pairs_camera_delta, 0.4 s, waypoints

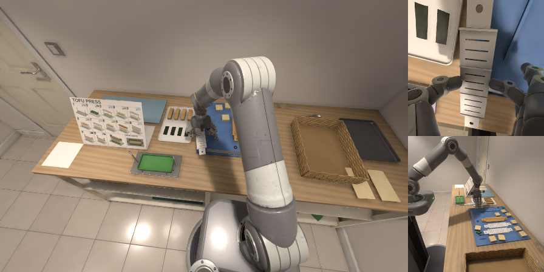R -19 -5 966, -1 59 81, 99 -8 8, 48, tips 0 -38 161, 30 96 176, 0 34 163, -30 95 176. Base. Head 10 55. Camera 872, 0 -57 -82

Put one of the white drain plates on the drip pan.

position x=-80 y=+11 z=-66 rotation rx=-2.3 ry=-16.0 rz=-19.9 grip=-15 thumb thumb_x=+0 thumb_y=+7 thumb_z=-3 index index_x=+0 index_y=+0 index_z=+0 middle middle_x=+0 middle_y=-8 middle_z=-2 ring ring_x=+0 ring_y=+0 ring_z=+0 | base forward=+0 left=+0 turn_left=+0.0
